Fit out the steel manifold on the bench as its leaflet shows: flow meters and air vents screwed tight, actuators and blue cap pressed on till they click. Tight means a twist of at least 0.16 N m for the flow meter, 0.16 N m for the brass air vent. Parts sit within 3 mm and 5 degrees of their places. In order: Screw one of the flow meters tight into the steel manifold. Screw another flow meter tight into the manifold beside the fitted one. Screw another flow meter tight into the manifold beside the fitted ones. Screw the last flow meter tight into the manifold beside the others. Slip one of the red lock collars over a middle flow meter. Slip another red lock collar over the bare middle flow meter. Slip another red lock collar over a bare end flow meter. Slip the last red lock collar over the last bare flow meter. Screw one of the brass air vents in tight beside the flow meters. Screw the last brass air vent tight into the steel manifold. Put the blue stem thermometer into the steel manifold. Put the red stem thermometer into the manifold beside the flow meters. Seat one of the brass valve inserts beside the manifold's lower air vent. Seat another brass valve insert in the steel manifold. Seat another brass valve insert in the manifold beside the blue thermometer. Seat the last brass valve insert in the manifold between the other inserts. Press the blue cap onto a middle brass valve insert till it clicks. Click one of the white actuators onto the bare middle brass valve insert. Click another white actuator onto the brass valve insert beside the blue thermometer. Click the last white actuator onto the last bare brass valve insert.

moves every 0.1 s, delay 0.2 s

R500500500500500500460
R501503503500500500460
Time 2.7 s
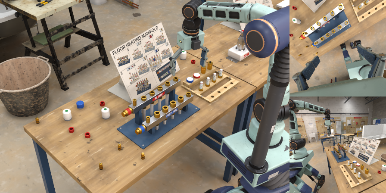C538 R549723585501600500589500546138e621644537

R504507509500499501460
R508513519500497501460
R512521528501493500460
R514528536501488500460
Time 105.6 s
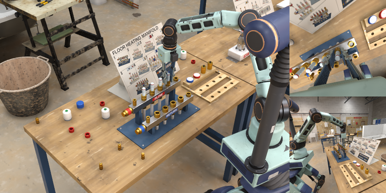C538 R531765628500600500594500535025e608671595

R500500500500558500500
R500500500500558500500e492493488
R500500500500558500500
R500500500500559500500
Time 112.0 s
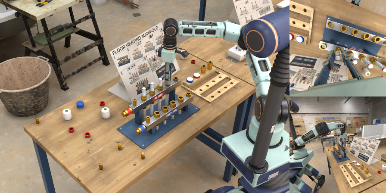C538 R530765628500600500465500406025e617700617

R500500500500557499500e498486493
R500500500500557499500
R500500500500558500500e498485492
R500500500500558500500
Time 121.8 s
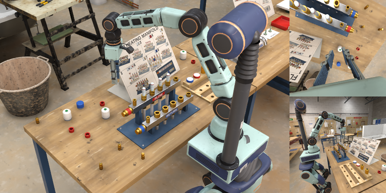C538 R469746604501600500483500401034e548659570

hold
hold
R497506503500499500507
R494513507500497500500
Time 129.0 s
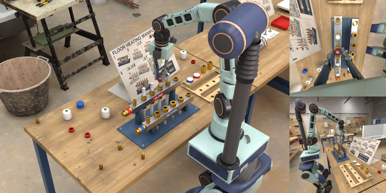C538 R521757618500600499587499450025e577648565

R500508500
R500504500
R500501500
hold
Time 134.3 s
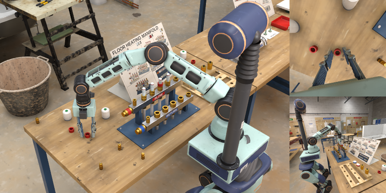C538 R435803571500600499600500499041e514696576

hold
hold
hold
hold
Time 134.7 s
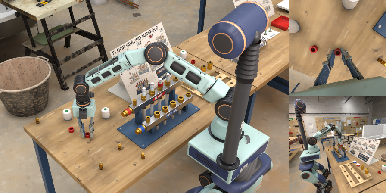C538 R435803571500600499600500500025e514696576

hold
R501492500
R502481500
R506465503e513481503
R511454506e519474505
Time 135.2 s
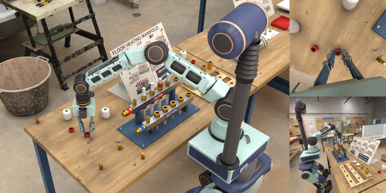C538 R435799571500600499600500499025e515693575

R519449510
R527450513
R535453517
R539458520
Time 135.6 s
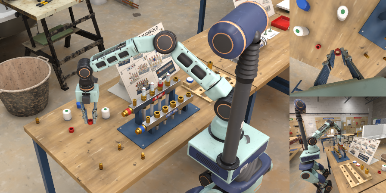C538 R443778575499600499600501500025e526679577

R543463522
R546467523e543471502
R548471524e544473500
R549475525e543475495
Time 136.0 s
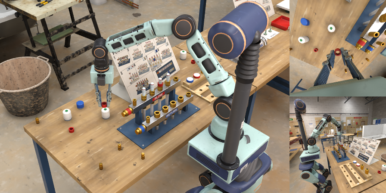C538 R461761584499600500600501499025e545664578

R551478525e542477490
R553481526e540480485
R553485527e537483482
R552488527e532486480
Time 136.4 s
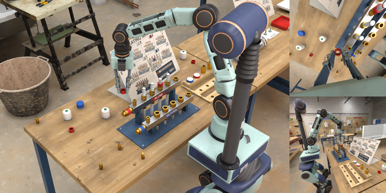C538 R483751595499600499600501499025e564653573

R552492527e527488479
R548496525e521491481
R534502518e513495489
R521506511e507498496
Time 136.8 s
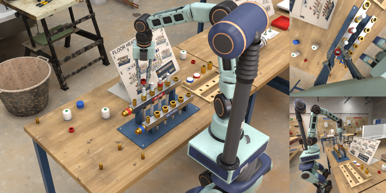C538 R505747606499600499600501499025e576648564

R509505505501500499500
hold
hold
hold
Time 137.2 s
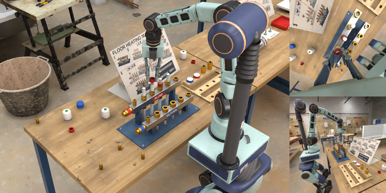C538 R511749609500600499600500499025e578647563

R500504500
R500508499
R500509499
R500509500
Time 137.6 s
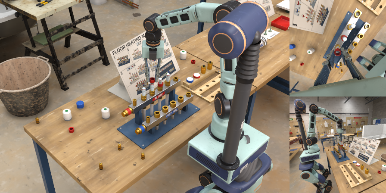C538 R511751609500600499600500499025e578647563

R500512500
R500517500
R500519500
R500518500
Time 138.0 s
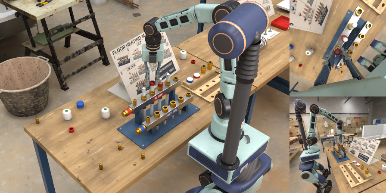C538 R511756609500600499600500499025e577648566

R500513500
R500508500
R500504500
hold
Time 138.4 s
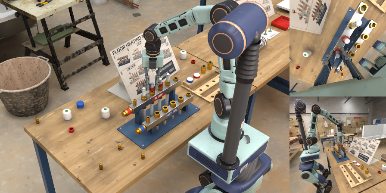C538 R511762609500600500600500499025e576649568

hold
R500502500500500500510
R500502500500500500509
R500501500
hold
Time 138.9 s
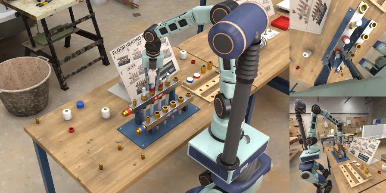C538 R511763609500600500600500499030e576649569

hold
hold
R500491500
R500481500499500499507
R499467500
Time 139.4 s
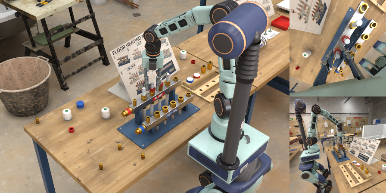C538 R511762609500600500600500499034e576649568

R495459499500500500500
R484463494501499500500
R470477490501498500500
R455494487501497500500
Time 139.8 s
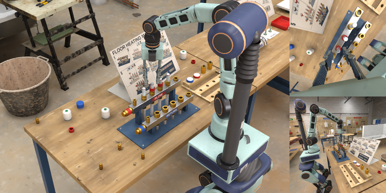C538 R508746608500600500600500500041e577647562

R447507483501496500500e473514531
R444517482502496500500
R446522483502496500500
R446525482502496501500
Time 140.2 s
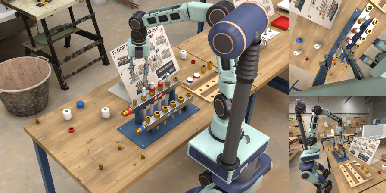C538 R487747602501600502600499505041e566653573

R447528483503496502500
R448530483503495502500
R449531484502495501500
R450532484502495501500
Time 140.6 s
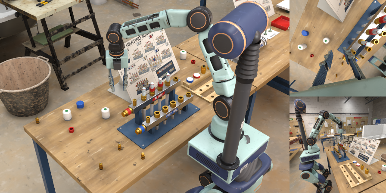C538 R467757595501600505599499510041e547664580

R451533484503496502500e458534500
R451534484503496502500
R452534485503495502500
R452536485503495502500
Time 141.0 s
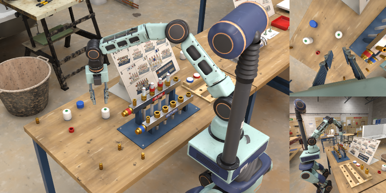C538 R445771588500600508599498517041e527680579

R454537486502496502500
R456538487502496502500
R460536488502497502500
R472528492
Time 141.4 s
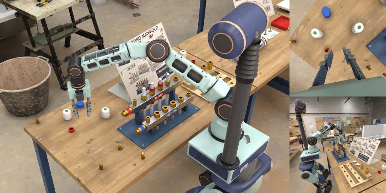C538 R425786581499599511597498523041e509702571

R484519496501499502500
R492510499
hold
hold
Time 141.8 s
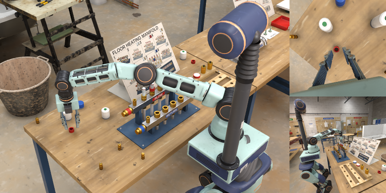C538 R415797578498599512597499525041e503716564

R500499501
hold
hold
R500506503
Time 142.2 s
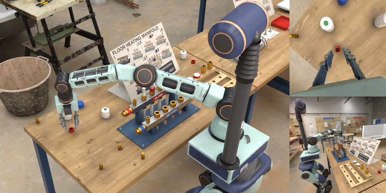C538 R414797578497599513597500525041e503715565

R499511505
R499513504
R500511501
hold
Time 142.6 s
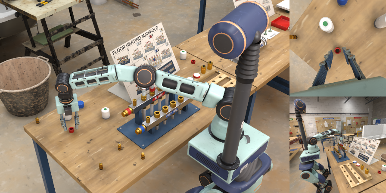C538 R414800579497599513597499525041e503718565

R500502500
hold
R500500499500500500460
hold
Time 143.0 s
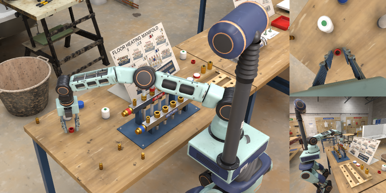C538 R414803579497599513597500525041e503718565

R500500500
hold
hold
hold
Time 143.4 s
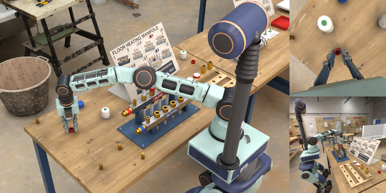C538 R414803579497599513597500525025e503718565

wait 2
R501492500
R503482501
R510467503500502500500
R519457504500503500500e519456516
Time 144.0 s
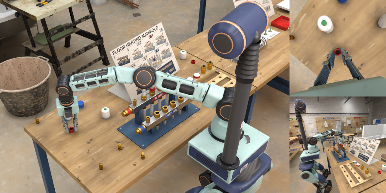C538 R414800579497599513597500526025e503715566

R530453506500503500500
R539455509500504499500
R544460509499505499500
R547464510499505499500
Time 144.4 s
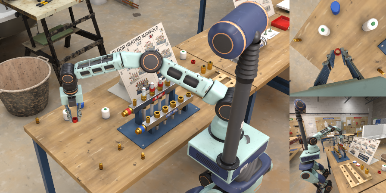C538 R424782582496599514598501521025e515692573

R549467511499505499500
R551468511499505499500
R553471511499505498500
R553474512499505498500
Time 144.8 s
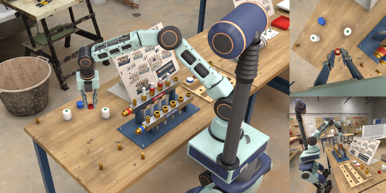C538 R445767586497599514599501514025e534671576

R554476512500505498500e546469494
R555477512500505499500
R555480513499505499500
R556482513499505499500
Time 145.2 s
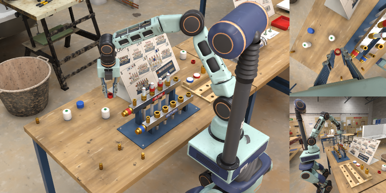C538 R469756591498599514600501507025e555656572

R554485512500504498500
R550489511500503498500
R536496508
R523502506
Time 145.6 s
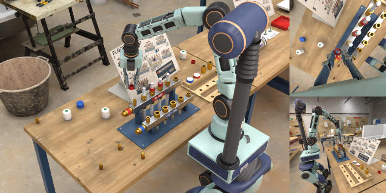C538 R493748597499599514600501500025e572647560

R510503503
hold
hold
R500504500
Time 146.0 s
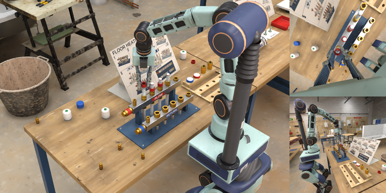C538 R501749599501599513600499500025e575646557

R500508500
R500509500500501500500
R500509500
R499512500
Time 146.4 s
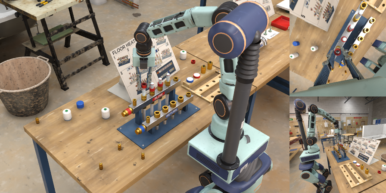C538 R501751599501599513600499499025e575646558

R500516500
R500518500
R500518500
R500513500
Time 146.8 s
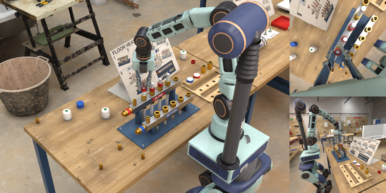C538 R501758599501599513600499499025e573647561

R500509500
R500504500
hold
hold
